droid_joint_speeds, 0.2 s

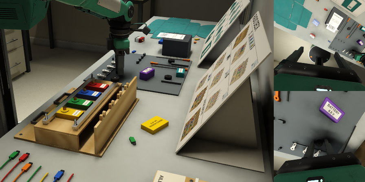R joints 104 56 -121 121 -93 70 51, 479 -268 25, 0 0 -100, 23 -97 0, 37. L joints 117 30 -95 95 -66 97 -115, 563 111 318, 0 0 -100, 0 -100 0, 110. Torso joints 556. Base. Camera 526 -1298 431, 2 90 -43, 100 0 3

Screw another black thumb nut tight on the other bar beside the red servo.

[-0.02, -0.01, 0.00, 0.00, -0.02, -0.01, 0.01, 0.67, 0.00, 0.00, 0.00, 0.00, 0.00, 0.00, 0.00, 0.00, -0.002, 0.000, 0.000, 0.00]
